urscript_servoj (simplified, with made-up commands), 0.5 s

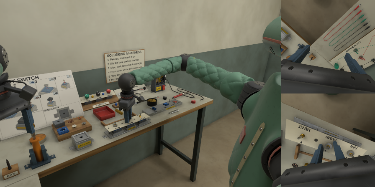R joints 100 54 -98 121 95 -87 66, 658 -222 55, -1 0 -100, 0 100 0, 32. L joints 118 53 -101 101 108 -98 48, 754 313 262, 0 0 -100, 0 100 0, 110. Torso joints 508. Base. Camera 324 563 535, 30 -88 -37, -95 -31 -1
right: servoj([1.7426, 0.9511, -1.7118, 2.1044, 1.6559, -1.5150, 1.1435])
right: rq_move(182)
left: servoj([2.0569, 0.9288, -1.7637, 1.7696, 1.8859, -1.7060, 0.8347])
left: rq_move(0)
set_torso([0.508])
set_base([0.000, 0.000, 0.0000])

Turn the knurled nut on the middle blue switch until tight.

right: servoj([1.7268, 0.9528, -1.6895, 2.1067, 1.6481, -1.5269, 0.0399])
set_base([0.000, 0.000, 0.0001])
